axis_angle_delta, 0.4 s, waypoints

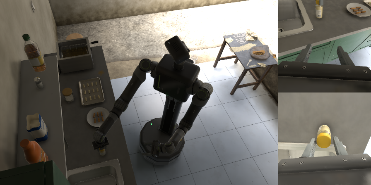R 693 -265 101, 0 0 -100, -80 60 0, 46. L 541 23 123, 28 -79 -54, -94 -34 0, 68. Camera 1189 291 1779, -53 -28 -80, -50 87 3

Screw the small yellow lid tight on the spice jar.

right position: 0.0 0.0 -0.1; rotation: 0.81 0.58 -0.03 0.1; gripper: 6.0
left position: -0.1 0.0 0.1
